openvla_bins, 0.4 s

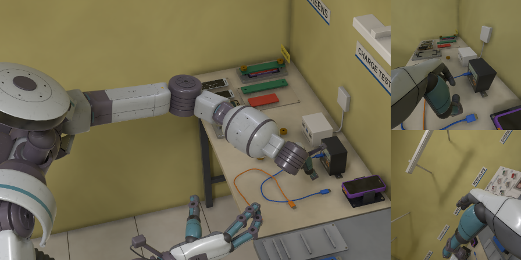R 64 172 1349, 33 -67 67, 93 12 -34, 119, tips 21 -14 152, 30 130 154, 6 130 155. L 392 135 2060, 51 58 63, 28 58 -76, 16, tips 24 -32 133, 26 -83 136, 9 -54 92. Base. Camera 1483, -7 -78 -63

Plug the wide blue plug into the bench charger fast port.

128 128 128 128 128 128 255 128 128 128 128 128 128 128 128 128 129 160 101 127 129 136 33 128 128 128 128 128 128 128 128 128 128 128 128
